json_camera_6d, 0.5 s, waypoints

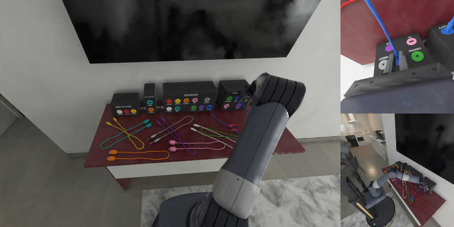R 439 -82 857, -3 30 95, -100 5 -5, 13. Base. Head -6 46. Camera 676, 0 -70 -72
{"arm": {"position": [0.439, -0.082, 0.857], "rotation": [0.065, 0.953, -0.296, -0.997, 0.053, -0.051], "gripper": 0.013}, "base": [0.000, 0.000, 0.000], "head": [-0.100, 0.798]}

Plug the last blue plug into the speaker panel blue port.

{"arm": {"position": [0.438, -0.096, 0.870], "rotation": [0.065, 0.958, -0.280, -0.997, 0.054, -0.047], "gripper": 0.000}, "base": [0.000, 0.000, 0.000], "head": [-0.099, 0.798]}
